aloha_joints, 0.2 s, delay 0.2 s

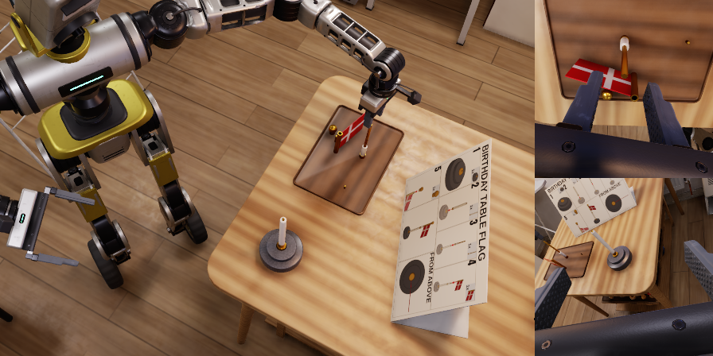R joints 29 74 -16 136 -87 43 15, 400 -146 408, 52 75 -40, 70 -65 -30, 110. L joints 61 83 -68 65 -91 83 1, 367 624 201, 0 0 -100, 32 -95 0, 40. Torso joints 462. Camera 982 -79 1434, -42 26 -87, 51 86 1
[1.065, 1.447, -1.181, 1.142, -1.582, 1.445, 0.013, 0.37, 0.498, 1.284, -0.287, 2.376, -1.518, 0.751, 0.264, 1.00, 0.462]

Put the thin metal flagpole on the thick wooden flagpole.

[1.052, 1.441, -1.186, 1.134, -1.574, 1.426, 0.007, 0.37, 0.499, 1.284, -0.288, 2.376, -1.518, 0.751, 0.265, 1.00, 0.462]
